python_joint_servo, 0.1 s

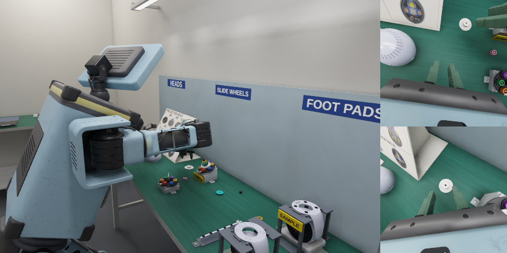R joints 116 2 -105 77 -114 46 46, 593 132 85, 44 41 -80, 68 -73 1, 42. L joints 80 63 -64 136 -131 81 60, 452 247 95, 49 -8 -87, -16 -99 0, 23. Torso joints 409. Base. Camera -130 -927 578, 56 79 -24, 82 -57 1
right.servo_j([2.020, 0.027, -1.838, 1.343, -1.988, 0.799, 0.802])
right.gripper.move(0.042)
left.servo_j([1.395, 1.107, -1.109, 2.380, -2.294, 1.410, 1.040])
left.gripper.move(0.023)
torso.move(0.409)
base.move(0.000, 0.000, 0.000)

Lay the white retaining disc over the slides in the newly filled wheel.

right.servo_j([1.970, -0.096, -1.847, 1.132, -1.985, 0.810, 0.820])
left.servo_j([1.395, 1.106, -1.109, 2.381, -2.294, 1.411, 1.041])
